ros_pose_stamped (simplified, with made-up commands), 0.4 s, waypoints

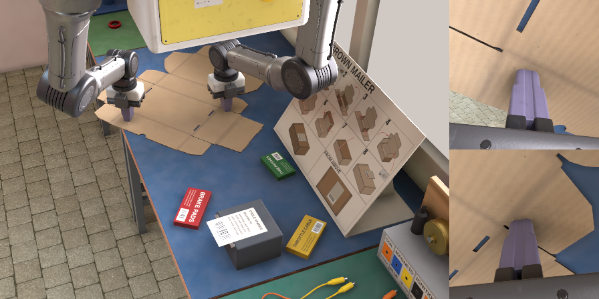R 358 -152 875, 0 0 -100, 0 -100 0, 0. L 415 125 875, 0 0 -100, -53 -85 0, 0. Base. Camera -941 333 1916, 71 -26 -66, -35 -94 0
right_pose: {position: {x: 0.3584, y: -0.1522, z: 0.8750}, orientation: {x: -1.000, y: -0.001, z: 0.001, w: 0.002}}
right_gripper: {position: 0.0000}
left_pose: {position: {x: 0.4148, y: 0.1253, z: 0.8750}, orientation: {x: -0.962, y: 0.274, z: 0.000, w: 0.000}}
left_gripper: {position: 0.0000}
base: {forward: 0.0000, left: 0.0000, turn_left: 0.000}

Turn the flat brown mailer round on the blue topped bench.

right_pose: {position: {x: 0.3823, y: -0.1577, z: 0.8710}, orientation: {x: -0.998, y: -0.069, z: 0.001, w: 0.003}}
right_gripper: {position: 0.0003}
left_pose: {position: {x: 0.3678, y: 0.1272, z: 0.8701}, orientation: {x: -0.979, y: 0.203, z: 0.002, w: 0.001}}
